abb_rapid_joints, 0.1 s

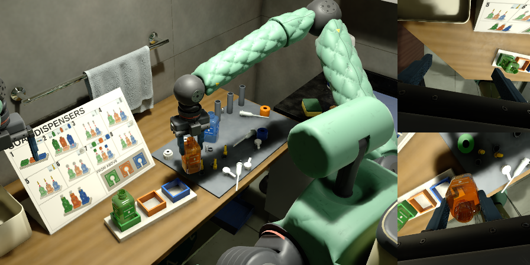R joints 126 24 -105 120 -60 75 -79, 543 64 985, -1 0 -100, -22 -98 0, 51. L joints 137 76 -106 105 -71 115 -148, 598 557 1138, 0 0 -100, 0 -100 0, 110. Torso joints 461. Camera -268 643 1776, 64 -48 -59, -61 -80 -1
T_ROB_R: MoveAbsJ [126.5,23.5,-105.0,120.0,-60.1,75.3,-79.2], vmax, fine, tool0;
T_ROB_R: g_MoveTo 51.1;
T_ROB_L: MoveAbsJ [137.2,75.8,-106.3,104.9,-71.0,115.3,-148.3], vmax, fine, tool0;
T_ROB_L: g_MoveTo 110.0;
Set_torso [461.4];

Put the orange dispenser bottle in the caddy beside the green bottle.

T_ROB_R: MoveAbsJ [125.3,17.0,-102.7,115.8,-59.8,75.0,-81.8], vmax, fine, tool0;
T_ROB_R: g_MoveTo 47.5;
T_ROB_L: MoveAbsJ [137.3,75.7,-106.3,104.8,-70.9,115.4,-148.2], vmax, fine, tool0;
Set_torso [459.9];
